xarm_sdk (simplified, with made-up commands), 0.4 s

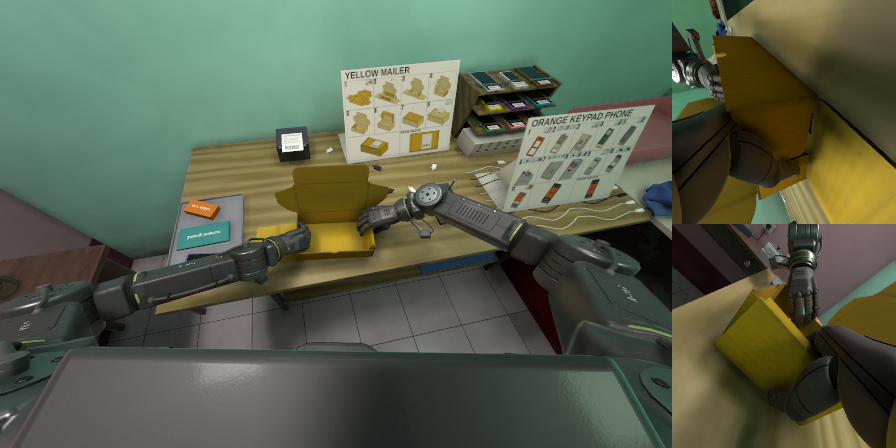R 470 -91 21, 4 32 -95, -13 94 31, 18, tips 13 28 102, 19 59 106, 4 58 105, -11 57 103, -23 57 92. L 457 115 26, 79 10 -60, -8 100 6, 0, tips 12 -31 105, 18 -41 105, 3 -42 105, -11 -40 102, -24 -40 91. Base. Head 1 57. Camera 123 1 607, 54 1 -84, 1 -100 0
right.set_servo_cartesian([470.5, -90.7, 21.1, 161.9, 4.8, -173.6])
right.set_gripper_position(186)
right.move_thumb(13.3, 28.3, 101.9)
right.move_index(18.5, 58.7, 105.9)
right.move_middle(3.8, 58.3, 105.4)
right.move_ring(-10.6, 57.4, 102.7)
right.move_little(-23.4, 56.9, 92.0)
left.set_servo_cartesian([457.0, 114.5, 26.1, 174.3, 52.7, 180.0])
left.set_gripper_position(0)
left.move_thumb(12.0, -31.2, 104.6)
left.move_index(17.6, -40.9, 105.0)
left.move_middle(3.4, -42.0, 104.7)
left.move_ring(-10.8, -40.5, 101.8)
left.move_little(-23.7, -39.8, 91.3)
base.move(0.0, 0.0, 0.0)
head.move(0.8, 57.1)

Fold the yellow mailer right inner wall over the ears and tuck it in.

right.set_servo_cartesian([464.6, -87.8, 19.5, 172.1, 2.6, -174.9])
right.set_gripper_position(190)
right.move_thumb(13.3, 27.9, 101.9)
right.move_index(19.1, 58.8, 105.8)
right.move_middle(3.9, 58.4, 105.1)
right.move_ring(-10.4, 57.4, 102.3)
right.move_little(-23.2, 57.3, 91.8)
left.set_servo_cartesian([456.8, 115.1, 24.7, 174.3, 52.8, 179.8])
left.move_thumb(13.9, -59.3, 91.4)
left.move_index(14.8, -19.1, 91.8)
left.move_middle(3.6, -40.0, 103.8)
left.move_ring(-9.8, -36.3, 99.8)
left.move_little(-22.6, -39.7, 91.3)
head.move(0.7, 57.1)
